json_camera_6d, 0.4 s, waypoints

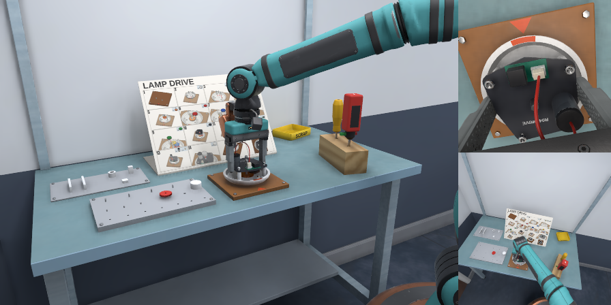R 49 30 1009, 2 95 31, -88 17 -44, 89. Base. Camera 410, -3 -95 -32
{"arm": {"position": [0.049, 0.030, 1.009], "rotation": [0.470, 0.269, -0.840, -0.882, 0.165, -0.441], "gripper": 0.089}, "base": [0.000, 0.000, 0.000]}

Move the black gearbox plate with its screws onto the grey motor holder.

{"arm": {"position": [0.047, 0.003, 1.000], "rotation": [0.470, 0.270, -0.840, -0.883, 0.166, -0.440], "gripper": 0.079}, "base": [0.000, 0.000, 0.000]}
